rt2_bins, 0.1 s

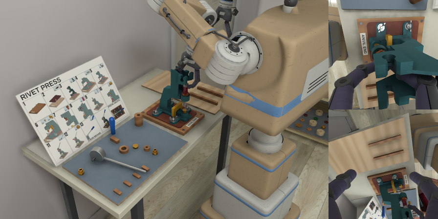R 420 -205 286, 3 17 -98, -99 17 0, 89, tips 0 -53 146, 0 53 146. L 353 67 192, 17 4 -99, 97 16 17, 16, tips 0 18 146, 0 -15 146. Base. Camera -429 935 853, 60 -57 -56, -69 -72 0

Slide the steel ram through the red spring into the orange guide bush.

0 128 128 128 128 128 128 73 128 128 128 128 128 128 128 128 128 128 128 128 253 128 134 131 128 120 132 128 128 128
